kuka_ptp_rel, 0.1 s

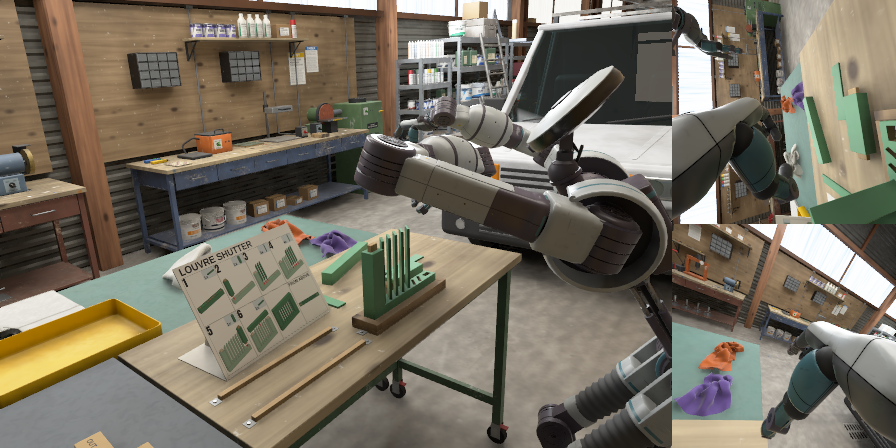R joints 142 86 -87 110 -128 76 -116, 706 -617 385, 40 -11 -91, 70 -61 38, 85, tips 22 -14 152, 22 129 153, 9 54 93. L joints 140 11 -92 130 47 -92 39, 560 -169 275, 72 34 -61, -43 90 -1, 29, tips 24 -24 133, 24 -92 135, 9 -54 92. Torso joints 397. Base. Camera 231 1321 708, 35 -89 -30, -93 -35 -6

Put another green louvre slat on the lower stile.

R: PTP_REL {A1 -0.98, A2 -0.37, A3 -0.03, A4 -0.12, A5 2.22, A6 -0.64, A7 3.32}
R: GRIP(85.4)
L: GRIP(29.3)
